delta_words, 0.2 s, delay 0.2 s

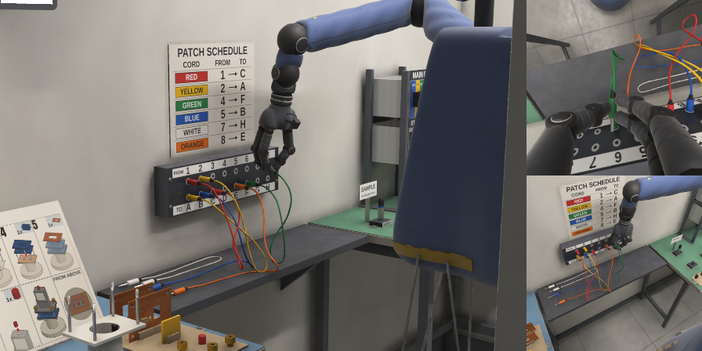R 23 397 2297, -15 98 9, -82 -7 -57, 4, tips 0 -16 176, 15 10 178, -15 11 177. Base. Camera 1481, 0 18 98, 100 0 0

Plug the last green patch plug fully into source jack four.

R left 65 up 15 near 46 tipnear 4 ccw 15 tipright 7 close 4t500530484i500476488m500477488 B500500500
